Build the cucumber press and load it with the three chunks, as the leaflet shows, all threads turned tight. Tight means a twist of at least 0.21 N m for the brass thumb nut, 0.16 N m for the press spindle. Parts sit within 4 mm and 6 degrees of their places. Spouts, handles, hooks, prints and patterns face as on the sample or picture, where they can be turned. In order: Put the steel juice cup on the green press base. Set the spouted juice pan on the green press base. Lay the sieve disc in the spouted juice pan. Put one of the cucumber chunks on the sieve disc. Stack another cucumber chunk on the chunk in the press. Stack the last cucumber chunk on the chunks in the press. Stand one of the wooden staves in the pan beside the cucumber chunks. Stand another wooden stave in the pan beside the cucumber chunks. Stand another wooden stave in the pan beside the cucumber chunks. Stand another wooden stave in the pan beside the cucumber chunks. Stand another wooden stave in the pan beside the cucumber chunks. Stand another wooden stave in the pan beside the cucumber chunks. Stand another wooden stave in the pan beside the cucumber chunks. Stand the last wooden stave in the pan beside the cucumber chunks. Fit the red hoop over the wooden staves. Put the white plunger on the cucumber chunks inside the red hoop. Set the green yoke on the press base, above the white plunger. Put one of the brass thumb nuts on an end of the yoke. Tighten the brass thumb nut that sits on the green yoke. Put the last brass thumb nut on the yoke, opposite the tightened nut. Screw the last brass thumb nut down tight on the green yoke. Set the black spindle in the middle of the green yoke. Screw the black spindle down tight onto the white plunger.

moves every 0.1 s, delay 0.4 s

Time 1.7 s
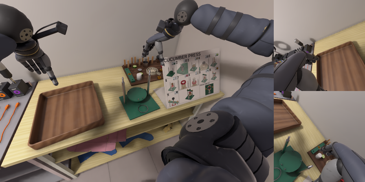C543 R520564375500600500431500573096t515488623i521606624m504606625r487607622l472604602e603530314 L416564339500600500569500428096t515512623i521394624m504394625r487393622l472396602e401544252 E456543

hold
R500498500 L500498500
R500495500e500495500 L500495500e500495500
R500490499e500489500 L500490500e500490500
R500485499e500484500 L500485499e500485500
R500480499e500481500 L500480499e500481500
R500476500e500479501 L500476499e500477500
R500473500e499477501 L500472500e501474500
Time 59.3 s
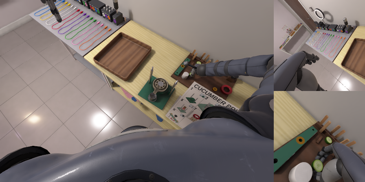C566 R604681362500600500551500586028t515525624i524568626m506569625r490540561l479540555e616569299 L432556348500600500545500411096t515512623i521394624m504394625r487393622l472396602e383536280 E488566

R476463490500499500500r500501499
R463469486e505487497
R453480484e497495506
R449489483e491502512
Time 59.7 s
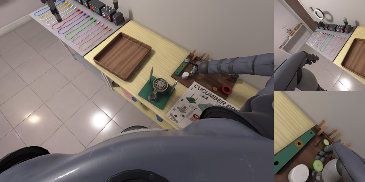C566 R602671361500600500551500586028t515525624i524568626m506569625r490541558l478541552e620563295 L432556348500600500545500411096t515512623i521394624m504394625r487393622l472396602e383536280 E488566

R448494481e487508515
R448494480e485508517
R449494478500499500500e482511518
R450494477e479512519
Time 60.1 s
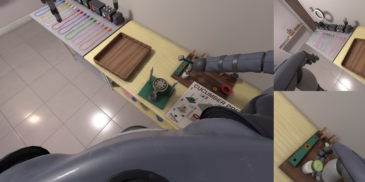C566 R587661356500600500551500586028t515525624i524568626m506569625r490541558l478541552e621560295 L432556348500600500545500411096t515512623i521394624m504394625r487393622l472396602e383536280 E488566

R450495476e476514520
R451496475e473516520
R455498477e472516519
R462501480e473515516
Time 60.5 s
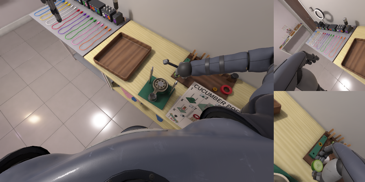C566 R565659347500600500550500587028t515525624i524568626m506569625r490541558l478541552e615563302 L432556348500600500545500411096t515512623i521394624m504394625r487393622l472396602e383536280 E488566

R474506486
R486509492
R496507497
hold
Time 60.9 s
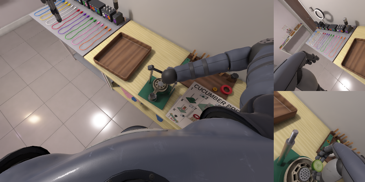C566 R543657336500600500550500587028t515525624i524568626m506569625r490541558l478541552e602571312 L432556348500600500545500411096t515512623i521394624m504394625r487393622l472396602e383536280 E488566

R501500500
hold
hold
R501501501
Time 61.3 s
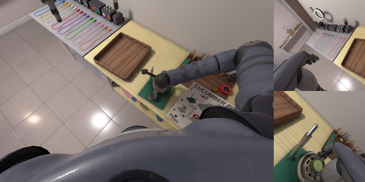C566 R540660334500600500550500587028t515525624i524568626m506569625r490541558l478541552e598574313 L432556348500600500545500411096t515512623i521394624m504394625r487393622l472396602e383536280 E488566

R501502501
R501503500
R501504500
R500504500
R500503500t501506499i500496499m500497499r500501500
Rt500502500i500499500m500499500
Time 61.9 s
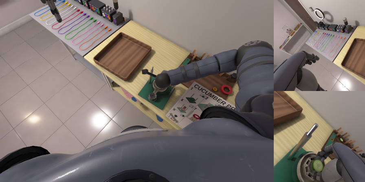C566 R540660335500600500550500587028t515525624i524568626m506569625r490541558l478541552e598574313 L432556348500600500545500411096t515512623i521394624m504394625r487393622l472396602e383536280 E488566

R500501499t500499500i500501500m500501500r500499500
Rt500498500i500502500m500502500r500499500
Rt500497500i500504500m500504500
Rt500496500i500504500m500505500
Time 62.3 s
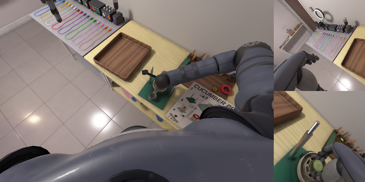C566 R540662335500600500550500587028t515525624i524568626m506569625r490541558l478541552e598575313 L432556348500600500545500411096t515512623i521394624m504394625r487393622l472396602e383536280 E488566

Rt500495500i500506500m500505500r500500503l500500502
Rr500499504l500499503
Rt500498500
Rr500498503l501498503
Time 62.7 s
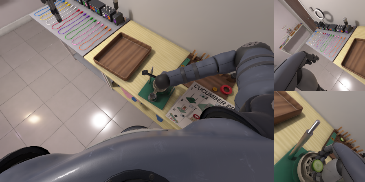C566 R540662335500600500550500587035t515522625i524571626m506572626r490541558l478541552e598575313 L432556348500600500545500411096t515512623i521394624m504394625r487393622l472396602e383536280 E488566

Rr500500502l501499503
Rr500500502
Rr500500502l500500502
Rr500500502
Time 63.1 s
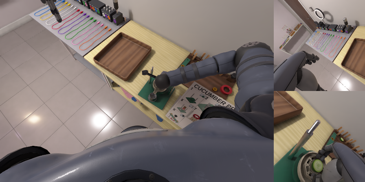C566 R540662335500600500550500587043t515518625i524576626m506576626r490540562l478539556e598575313 L432556348500600500545500411096t515512623i521394624m504394625r487393622l472396602e383536280 E488566

Rl500500501
R500499500r500501501
R500494500
R500488500t500499500i500501500m500501500l500500501
R501485500
R503485502
